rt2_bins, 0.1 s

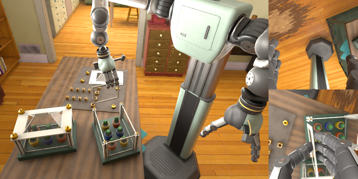R 477 -182 280, -10 21 -97, 33 93 17, 0, tips 0 -8 145, 23 7 147, 0 7 146, -23 8 146. L 448 383 377, -1 0 -100, 40 -92 0, 126, tips 0 76 145, 23 -74 147, 0 -74 147, -23 -74 147. Base. Camera 931 440 847, -56 -56 -61, -74 67 6

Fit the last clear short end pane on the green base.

0 128 131 126 127 128 125 255 128 128 128 128 128 128 128 128 128 128 128 128 128 128 128 128 128 128 0 128 128 128 128 128 128 128 128 128 128 128 128 128 128 128
